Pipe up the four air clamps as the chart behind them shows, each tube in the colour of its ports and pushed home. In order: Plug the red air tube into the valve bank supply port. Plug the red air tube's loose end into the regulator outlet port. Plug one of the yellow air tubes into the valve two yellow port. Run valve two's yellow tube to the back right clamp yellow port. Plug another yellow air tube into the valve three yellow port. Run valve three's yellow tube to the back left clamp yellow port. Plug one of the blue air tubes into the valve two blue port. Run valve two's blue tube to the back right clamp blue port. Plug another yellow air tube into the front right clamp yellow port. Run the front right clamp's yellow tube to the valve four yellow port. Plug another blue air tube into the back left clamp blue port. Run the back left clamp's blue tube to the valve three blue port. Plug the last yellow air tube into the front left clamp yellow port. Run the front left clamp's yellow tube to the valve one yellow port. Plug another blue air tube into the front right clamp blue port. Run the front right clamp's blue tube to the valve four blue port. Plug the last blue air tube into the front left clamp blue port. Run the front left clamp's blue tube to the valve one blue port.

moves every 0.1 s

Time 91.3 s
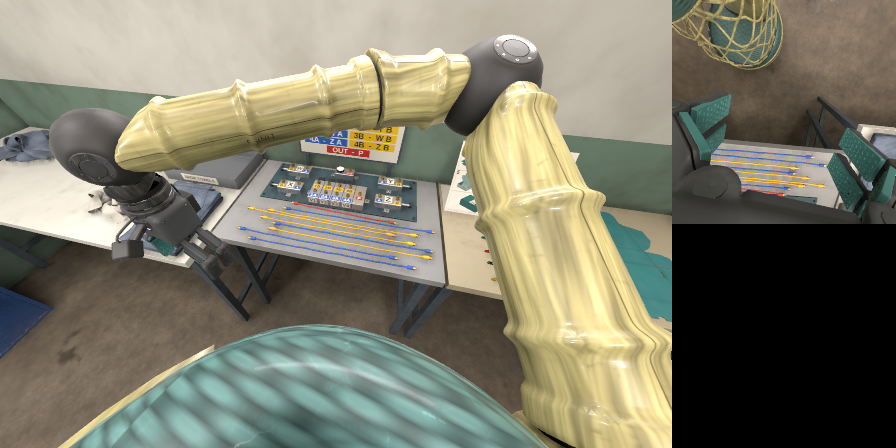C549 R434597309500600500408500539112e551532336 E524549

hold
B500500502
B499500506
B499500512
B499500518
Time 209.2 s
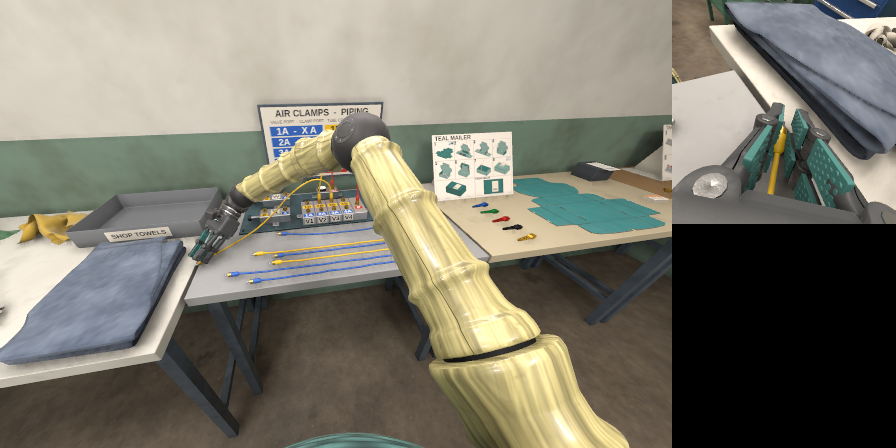C534 R393624381452557433419500558012e513534366 E482534

Re523525517
Re522527516
Re521528515
Re519531515
R500503499e519531513
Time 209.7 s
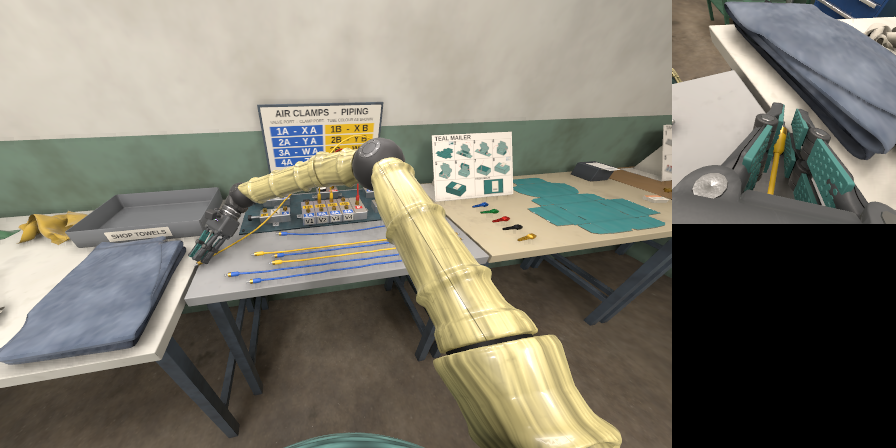C534 R393623381452557433419500558012e524548375 E482534

Re516533512
Re514534511
R500500500500499499500e511530508
R501489500502499498500e506506502
R501476500504500497500e501480496
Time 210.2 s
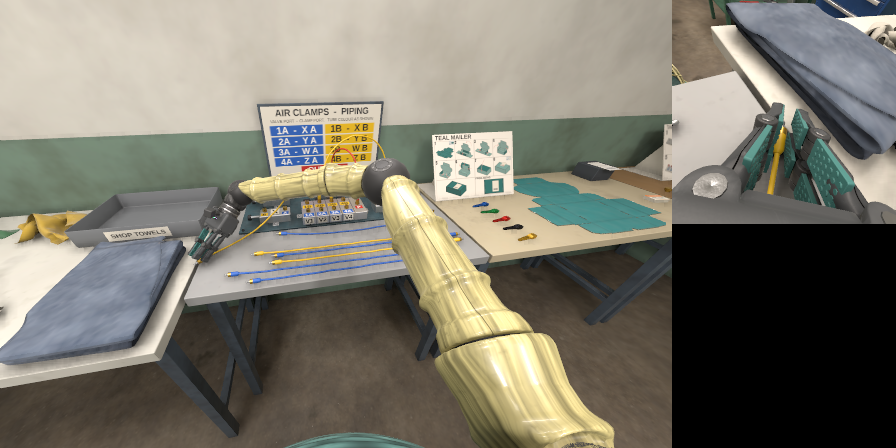C535 R393620381454559434418500558012e531560378 E482534

R501469501510499493500e494462490
R501473502514499490500
R500477503516499488500
R501478502516498488500
R502479502516498488500
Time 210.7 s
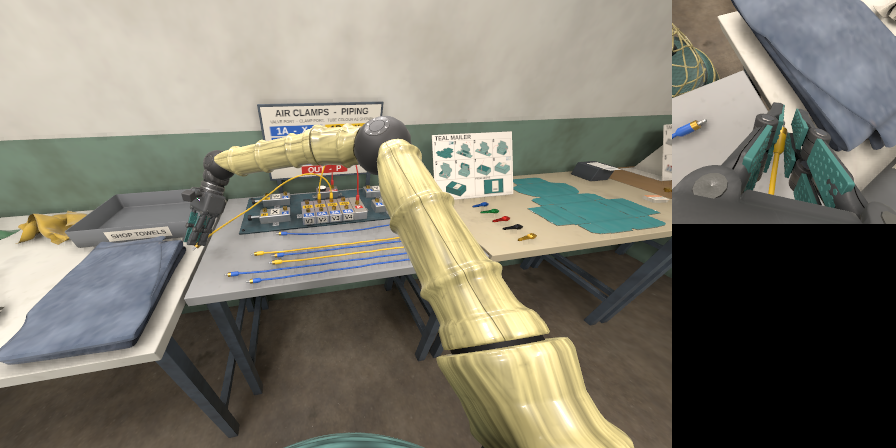C534 R394607383468582452417500556012e524537371 E482534

R502481503516499489500
R502480503517499489500
R501480502517498489500e481464475
R501481502516498489500
R502483503516499489500
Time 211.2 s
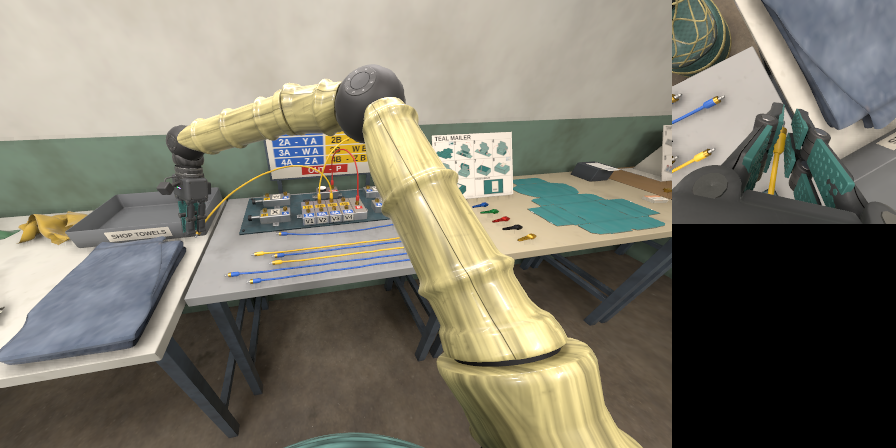C535 R395597384487597479416500554012e515517357 E482534

R502482503516499489500
R502481502517499489500
R503482503517499489500
R504484505516498489500e480479471
R506487508516498489500e481483473
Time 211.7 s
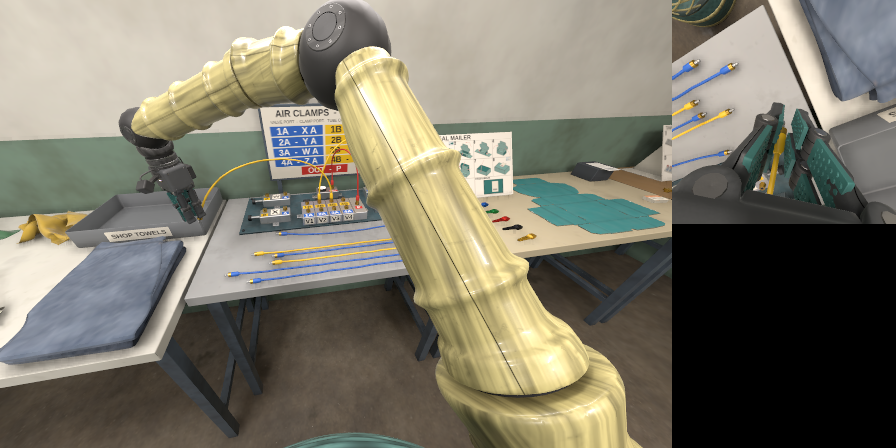C534 R397588387507599510414500552012e504502341 E482534

R509492514517498490500e483485475
R515498522517498490500e486488479
R522503530516498490500e490492485
R527507538513498492500e497496494
R528507544510497494500e503501503
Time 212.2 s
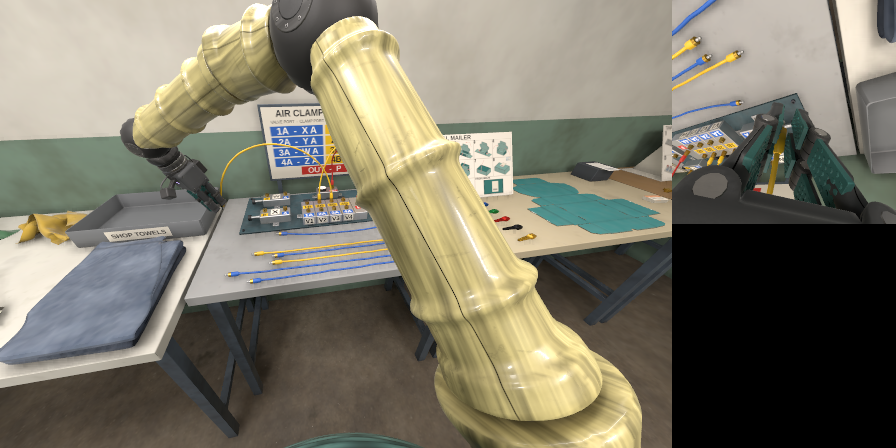C534 R407588403521590538412500548012e498496332 E482534

R523507548506497497500e506509513
R516507551503497498500e505517520
R506508554501497499500e499525524
R498508554501497500500e492532524
R493508554501497500500e488538524
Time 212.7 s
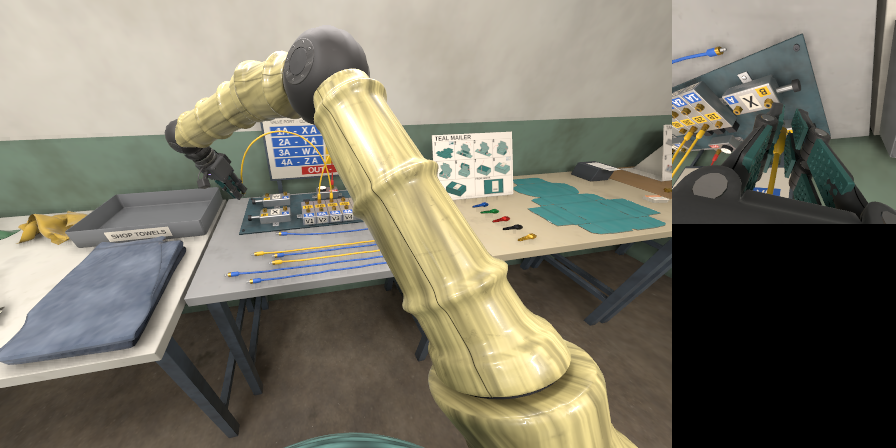C535 R411591431521588542410501544012e498507342 E482534

R494508553501497500500e487540523
R500509554501497501500e489539522
R506509554e492541521
R514508552e495539520
R518507548e497537518
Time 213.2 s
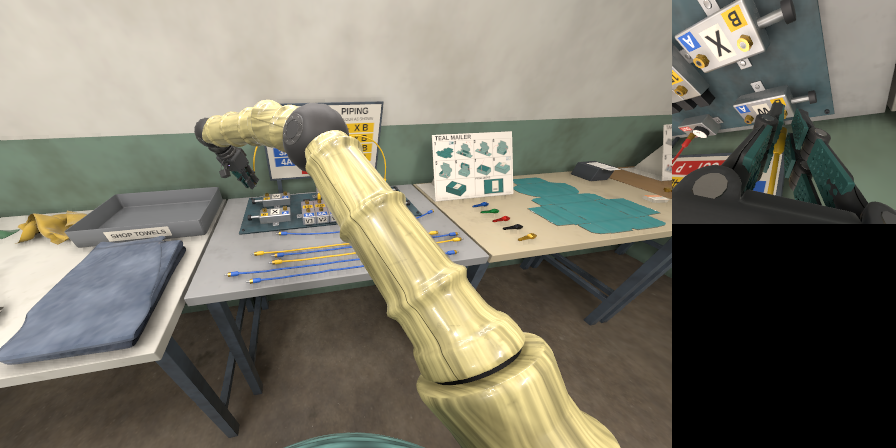C535 R414595460520588543409500541012e492529354 E482534

R519506543
R517506535
R510504520
hold
hold
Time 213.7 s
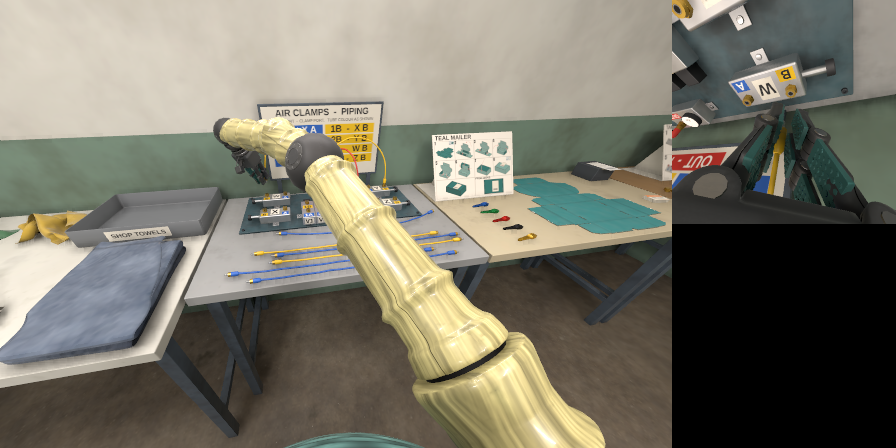C535 R419597472519588544409500541012e490542359 E482534

hold
hold
hold
R499500500
hold
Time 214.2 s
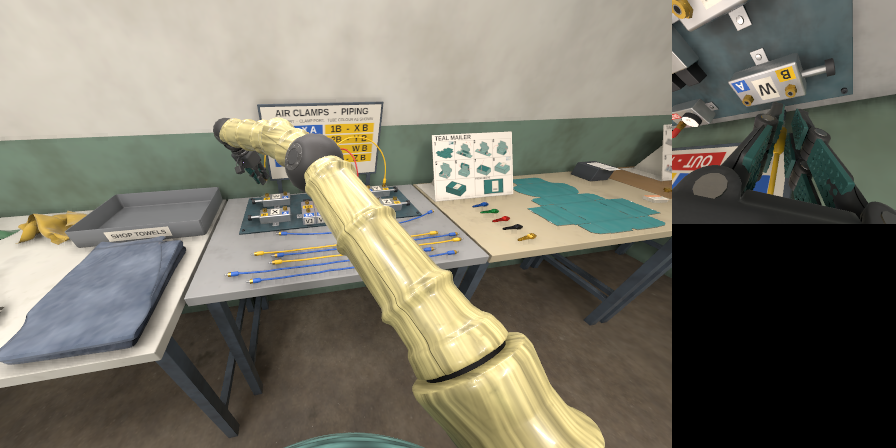C535 R419597472519588544409500541012e490542359 E482534

hold
hold
hold
R498513497500499501500
R496526495
R497528495501500501500
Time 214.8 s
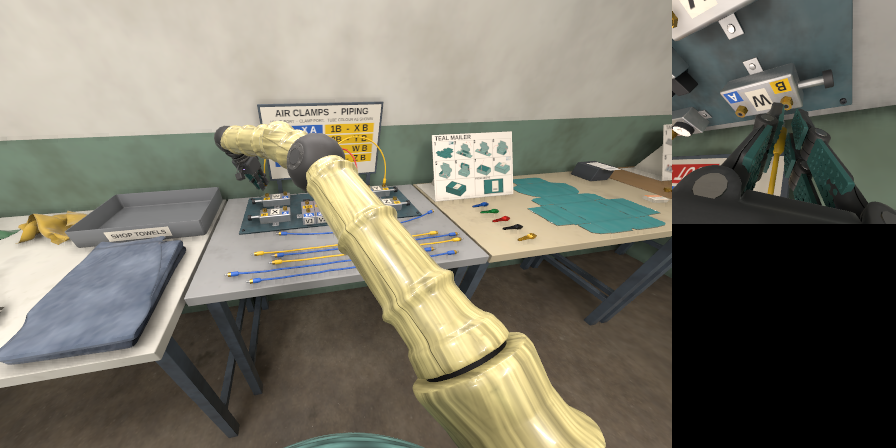C535 R418604471518588544408499540012e491542359 E482534

R498521497501500501500
R500513498
R501509500
R500507500
R500504500
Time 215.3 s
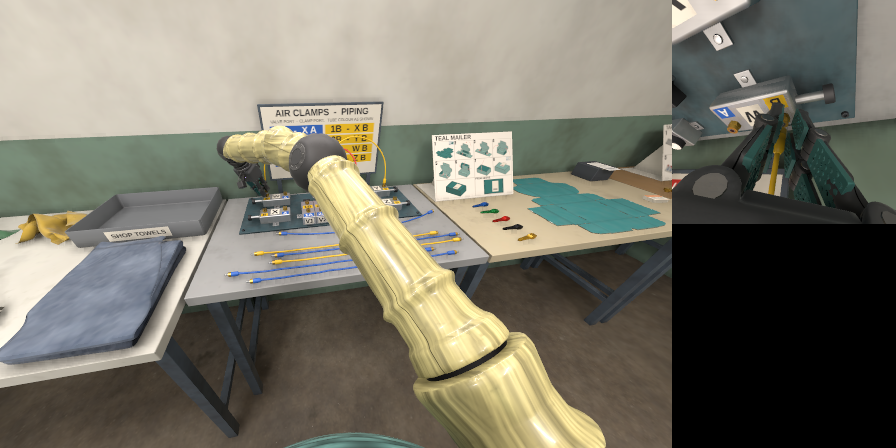C535 R418610471518588545408498540013e492543360 E482534

R500503499
hold
hold
hold
R500507501
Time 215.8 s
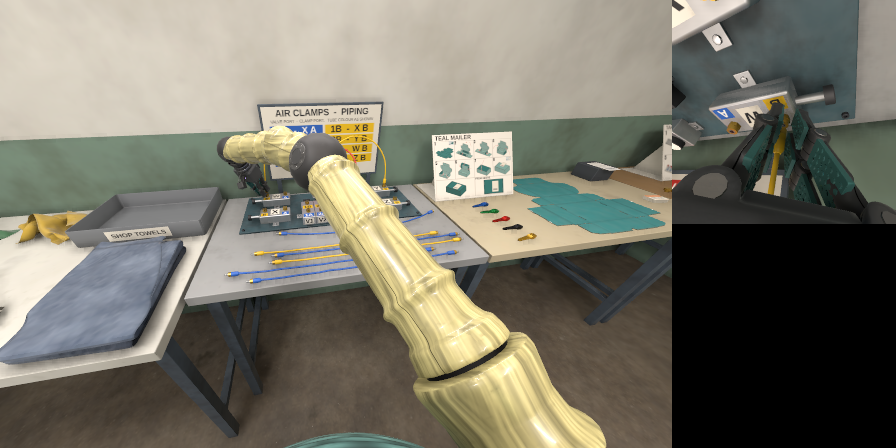C534 R418611471517587545408498540013e492542360 E482534

R500512501
R500515502
R501516503
R500515501
R500512500e505506505
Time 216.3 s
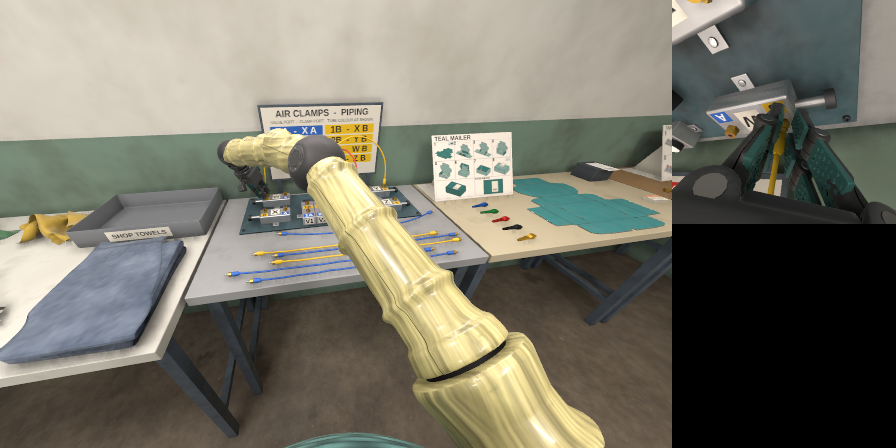C534 R418613471518587547408498540013e491543361 E482534

Re504507505
R500511502
R500505501497500501500
R500499501
R500498500
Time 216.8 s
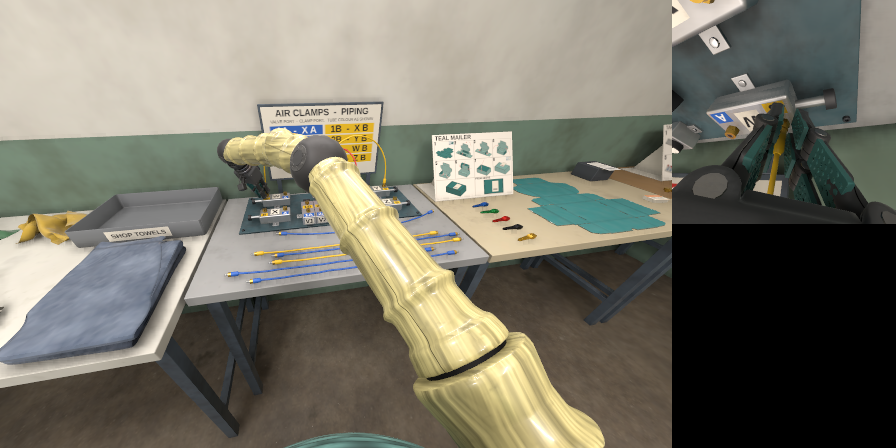C535 R418613470518588545409498540013e492543361 E482534

hold
hold
R500499500500500500514
hold
hold
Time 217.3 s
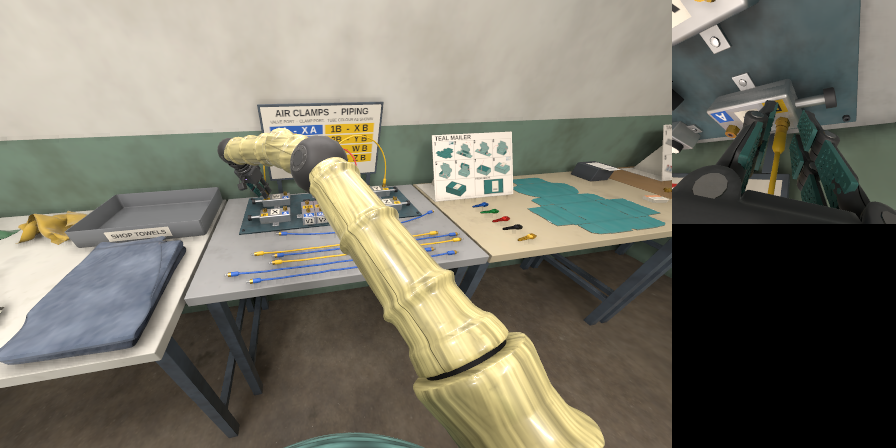C535 R418612471517588544408498540027e492544361 E482534

hold
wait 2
R496487491
R492475481
R488467470499501501500
R485469463498502503500
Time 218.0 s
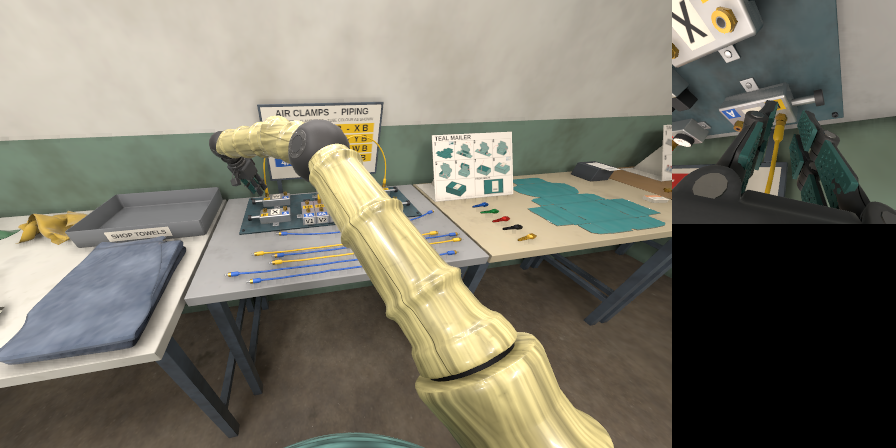C534 R415604463517588544409497541027e493534357 E482534

R484475459496504506500e511467489
R485480455494506509500
R492486452492507512500
R498491450491508513500
R504493449491509514500e539467495
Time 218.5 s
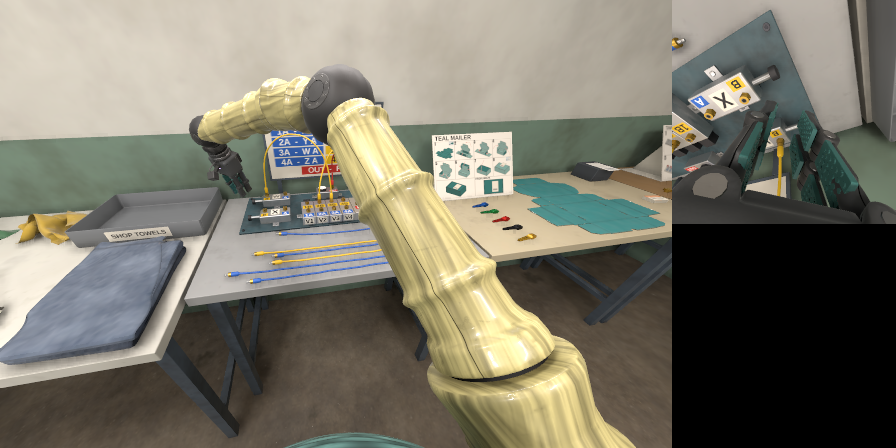C535 R410594438506594533415487551027e503515351 E482534

R508496450490509514500e543471497
R511497452490509514500e545475498
R513497455490509514500e546478499
R516498464490509514500e547485501
R518498474490509514500e548491504
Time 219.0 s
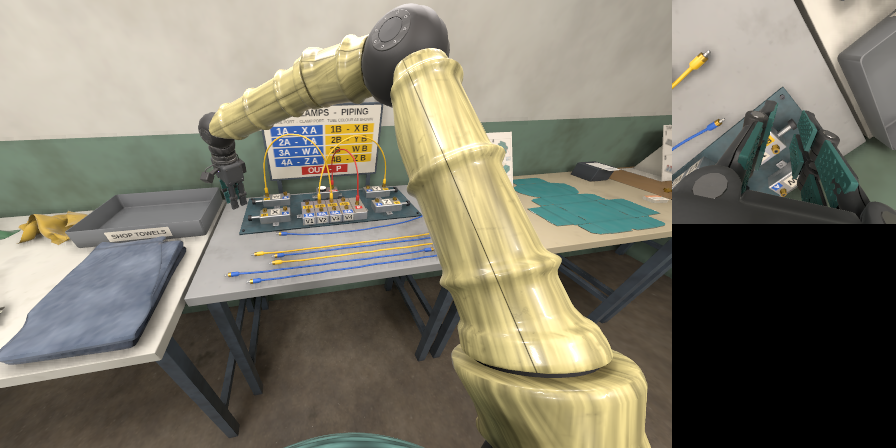C534 R416592414485597519430477567027e527501350 E482534

R520500479490509514500e549496506
R522500482490509514500e550500507
R522501485490509514500
R522501488490509514500
R523504493491509514500
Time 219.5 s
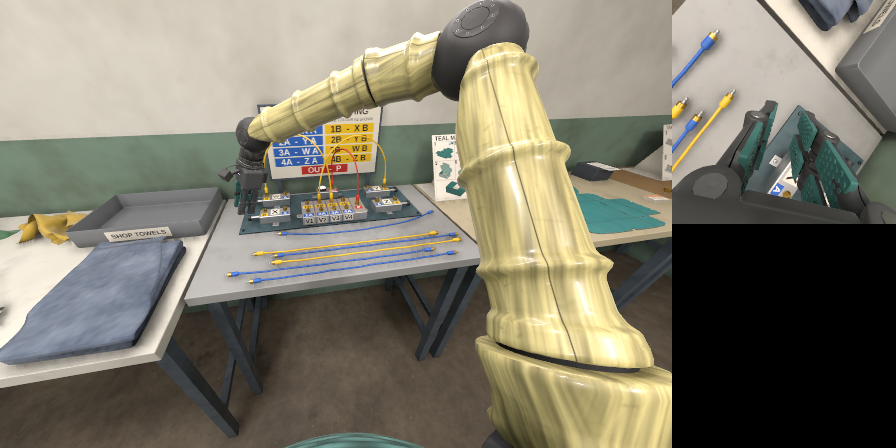C535 R428592405463593506449474582027e553500352 E482534

R524506499491509514500
R524509506491509514500e549525514
R524512511491509514500
R524513513491509514500
R524512512491509514500
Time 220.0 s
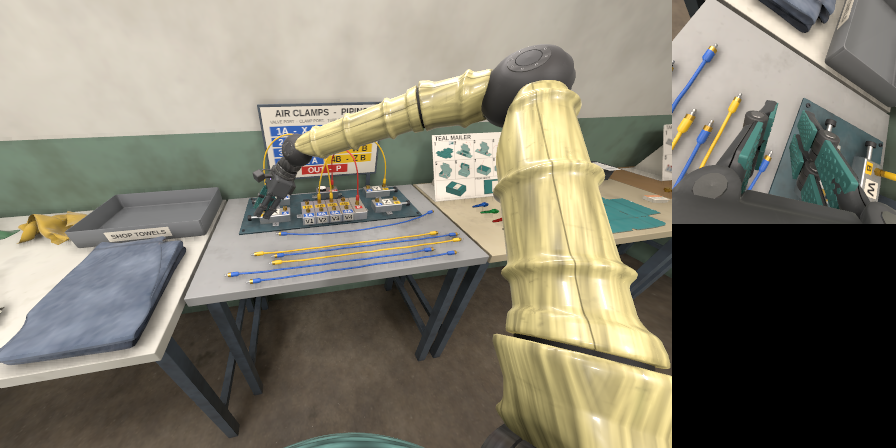C535 R441597408440580500471478593027e578512358 E482534

R524512512491509514500
R524513513491508514500
R524513513492508513500e543542506
R524514512492509513500e542544504
R520517510492509514500
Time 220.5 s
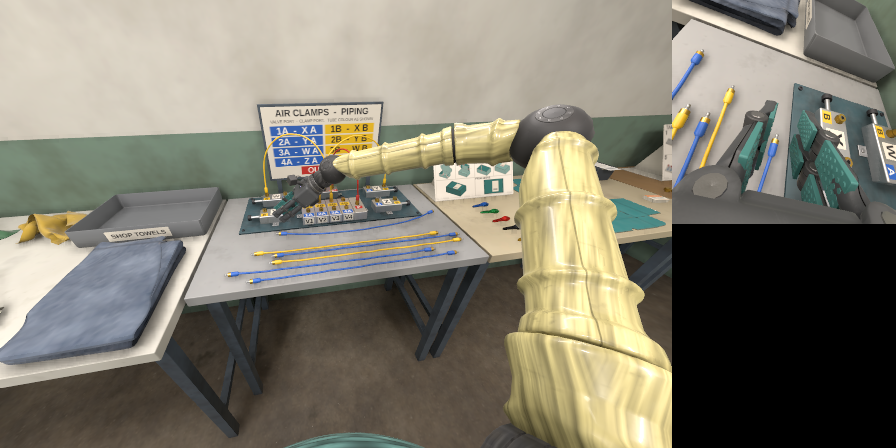C535 R454604415422563500491490599027e601533362 E482534

R515524510492509513500
R504530507493507511500
R495531503495504508500
R494521501498502504500
hold
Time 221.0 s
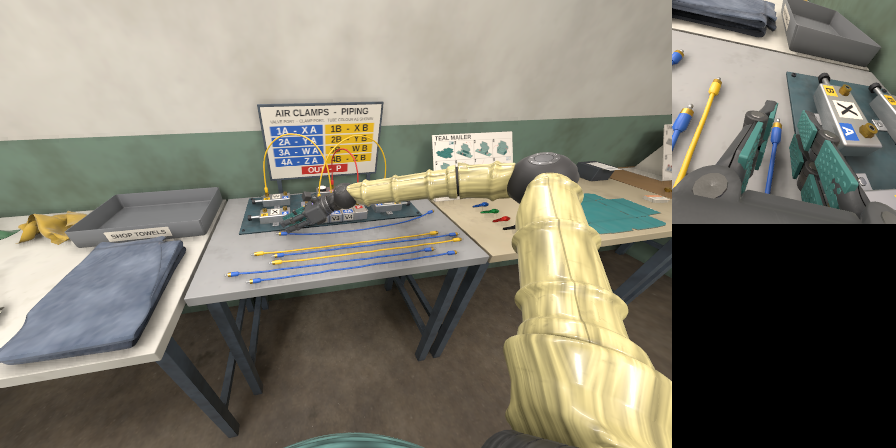C535 R456618419413549502503500600027e610553366 E482534

hold
hold
R491507498500496500494
R484512497500491500500
R486513499500493500500
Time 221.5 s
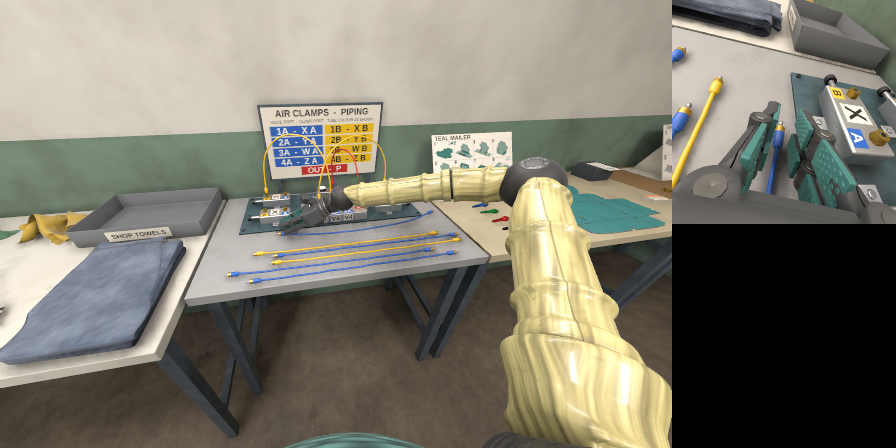C535 R453620418413548497497500600021e607557368 E482534

R492509499500497500500e493513506
R497504498
hold
hold
hold
hold
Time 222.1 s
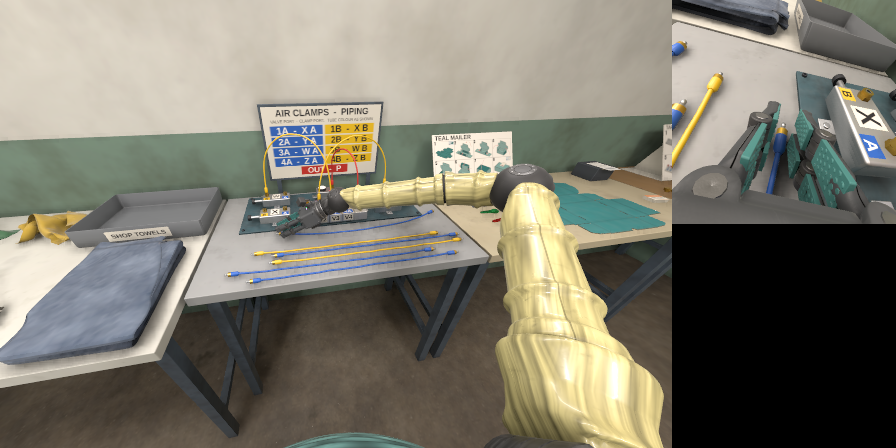C535 R451623418413548495494500600021e605560370 E482534

R500500500500500500479
hold
hold
hold
R499497500
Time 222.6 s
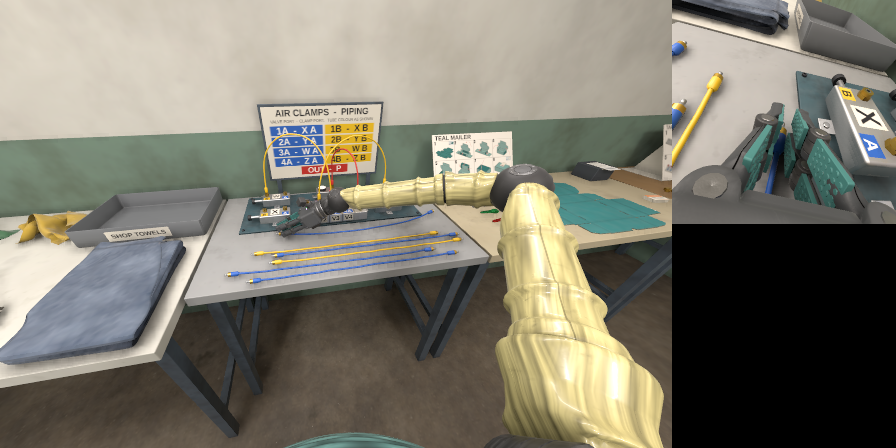C535 R451623418413548495494500600013e605561370 E482534

R500487500500500499500
R501476500500500497500
R502466500501500491500e494462493
R503460501501500486500e487450491
R505457503501500483500e479439488
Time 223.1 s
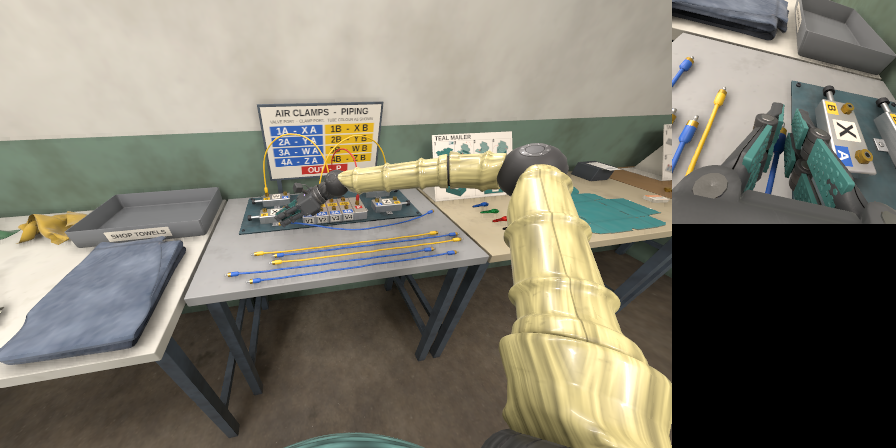C535 R452609418419558495494500600013e602546367 E482534

R506456505501500482500e473435485
R507459514501500481500e466440485
R508464524501500481500e461451489
R507477525501499481500
R506491521501498481500
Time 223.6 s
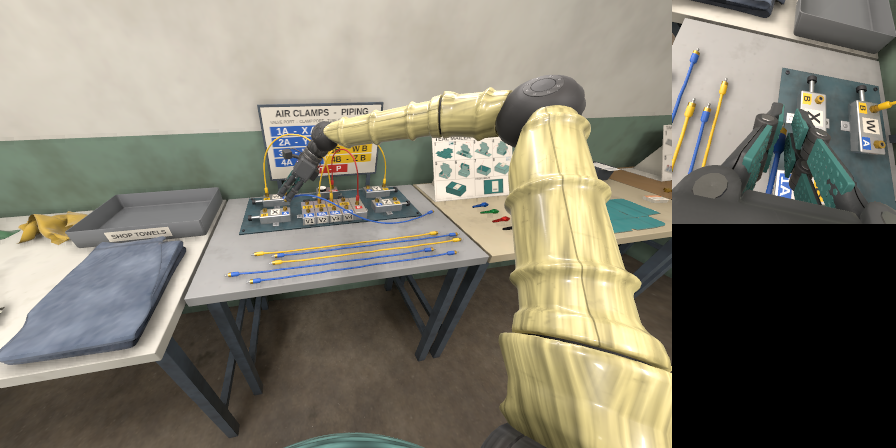C535 R456590427442582496493500600013e586518361 E482534

R506498516501497482500
R507499512502495482500
R509499509502494482500
R509498508503493482500e468490498
R510498507503492483500
